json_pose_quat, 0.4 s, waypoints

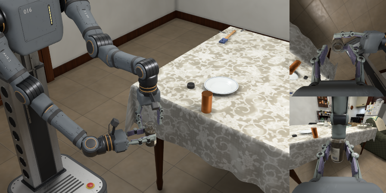R 638 72 114, 52 85 0, 85 -52 0, 41. L 641 75 170, 1 0 -100, -53 -85 0, 63. Camera 1486 -843 1088, -58 61 -54, 74 67 -4
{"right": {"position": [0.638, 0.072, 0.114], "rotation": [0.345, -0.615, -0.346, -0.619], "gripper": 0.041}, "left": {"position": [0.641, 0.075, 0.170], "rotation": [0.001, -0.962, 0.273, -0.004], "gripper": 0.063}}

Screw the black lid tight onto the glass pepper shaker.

{"right": {"gripper": 0.032}, "left": {"position": [0.639, 0.091, 0.201], "rotation": [0.001, -0.968, 0.250, -0.004]}}
